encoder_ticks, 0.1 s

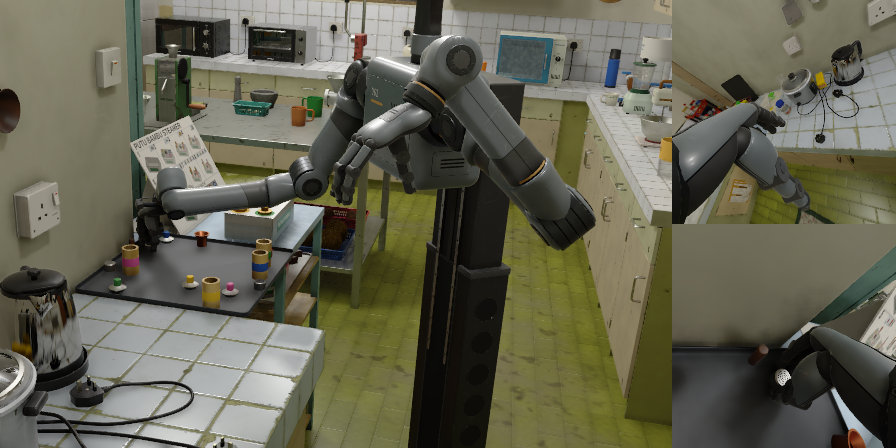R joints 17 16 7 65 -22 -72 74, 564 -502 25, 0 0 -100, 26 -97 1, 24, tips 17 25 124, 25 66 125, 6 66 124, -13 40 67. L joints -14 63 55 131 81 -102 16, 381 472 458, 0 0 -100, -100 0 0, 96, tips 17 13 122, 29 -106 123, 6 -107 125, -18 -107 121. Torso joints 799. Base. Camera 879 1476 791, -38 -87 -33, -92 38 5
2246,2231,2132,2791,1798,1232,2894,24,17,25,124,25,66,125,6,66,124,-13,40,67,1894,2769,2678,3536,2973,890,2228,96,17,13,122,29,-106,123,6,-107,125,-18,-107,121,799,0,0,2048

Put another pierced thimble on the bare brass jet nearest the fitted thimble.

2244,2231,2133,2798,1799,1228,2892,9,18,33,122,25,63,124,6,64,123,-13,40,66,1894,2769,2678,3536,2973,890,2228,96,17,13,122,29,-106,123,6,-107,125,-18,-107,121,799,0,0,2048
